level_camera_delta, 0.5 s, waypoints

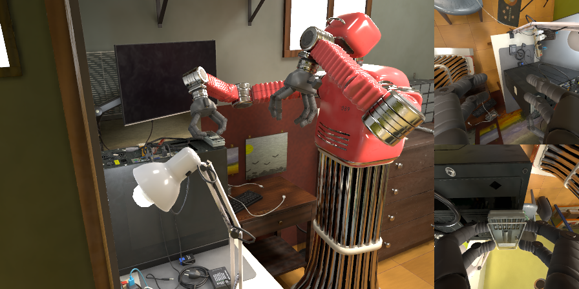R -34 350 1149, 22 84 -50, 92 0 40, 40, tips 18 -28 130, 18 28 130, -18 27 131, -18 -27 131. L 207 250 983, -33 94 -9, -91 -34 -23, 64, tips 18 40 141, 18 -40 141, -18 -40 141, -18 40 141. Camera 758, -1 31 95, 100 3 0

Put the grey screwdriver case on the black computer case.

R500510500500500500485t501517492i504477490m503475486r503526484 L501500500500500500499t500500500i500500500m500500500r500500500
